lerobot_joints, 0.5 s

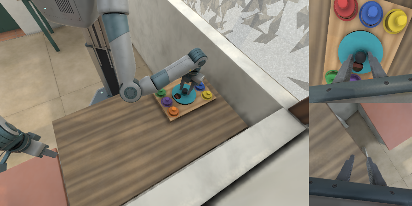R joints 75 0 -100 62 -99 75 -113, 656 74 99, 0 0 -100, -5 -100 0, 38. L joints 37 12 106 118 138 111 -153, 132 631 70, 0 0 -100, 43 90 0, 44. Torso joints 892. Base. Camera 681 547 804, -49 -9 -87, -23 97 3
{"right_j1.pos": 75.5, "right_j2.pos": -0.1, "right_j3.pos": -99.6, "right_j4.pos": 62.0, "right_j5.pos": -98.9, "right_j6.pos": 74.8, "right_j7.pos": -112.7, "right_grip.pos": 30, "left_j1.pos": 36.7, "left_j2.pos": 12.2, "left_j3.pos": 105.6, "left_j4.pos": 117.6, "left_j5.pos": 138.1, "left_j6.pos": 111.4, "left_j7.pos": -153.1, "left_grip.pos": 34, "t1.pos": 891.9, "forward.pos": 0.0, "left.pos": 0.0, "turn_left.pos": 0.0}

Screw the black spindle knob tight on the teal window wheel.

{"right_j1.pos": 75.5, "right_j2.pos": 0.0, "right_j3.pos": -99.6, "right_j4.pos": 62.0, "right_j5.pos": -98.9, "right_j6.pos": 74.8, "right_j7.pos": -112.7, "right_grip.pos": 30, "left_j1.pos": 53.8, "left_j2.pos": 7.5, "left_j3.pos": 98.4, "left_j4.pos": 121.0, "left_j5.pos": 122.9, "left_j6.pos": 105.4, "left_j7.pos": -151.8, "left_grip.pos": 34, "t1.pos": 892.3, "forward.pos": 0.0, "left.pos": 0.0, "turn_left.pos": 0.0}
